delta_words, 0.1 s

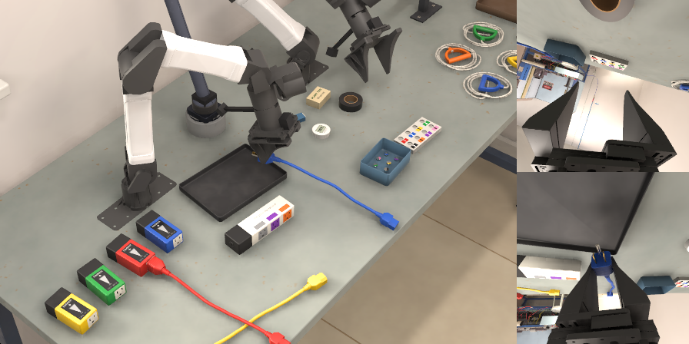R -5 1310 1451, 25 96 -13, 41 2 91, 27. L 275 1275 1712, 45 57 -69, 77 13 62, 75. Camera 1387, -1 68 73, 100 2 0

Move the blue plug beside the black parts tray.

R right 11 down 6 away 44 cw 6 close 10
